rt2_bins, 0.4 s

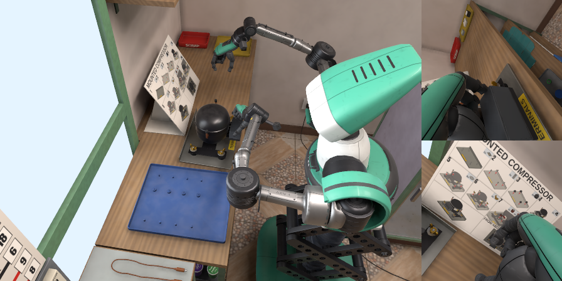R 485 -477 1039, -1 0 -100, 100 0 -1, 30, tips 15 16 125, 15 78 125, 6 44 74, -10 40 66, -21 39 59. L 394 -260 909, 46 -4 -89, 5 100 -2, 63, tips 14 4 124, 15 -103 125, 6 -45 63, -10 -43 56, -22 -42 51. Base. Camera 374 719 1848, 9 -68 -73, -99 -14 0

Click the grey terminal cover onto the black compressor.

0 128 128 128 128 128 128 174 128 128 128 128 128 128 128 128 128 128 128 128 128 128 128 128 128 128 128 128 129 60 129 138 126 128 123 127 128 129 133 128 129 131 128 128 130 128 128 128
